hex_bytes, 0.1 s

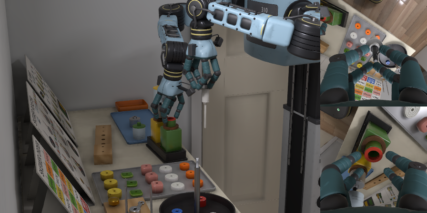R 11 553 1668, -15 98 12, -63 0 -78, 43, tips 18 -30 131, 19 29 131, -19 28 131, -19 -28 131. L 110 399 1476, 0 100 0, 72 0 -69, 16, tips 18 17 131, 19 -15 130, -19 -8 128, -19 6 128. Base. Camera 1521, -1 30 95, 100 2 0

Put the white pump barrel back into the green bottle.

7F87FF7CC8008008009C6800800800800800800800800800800800800800800800800800800FE6800800800800800800800800800800800800800800800
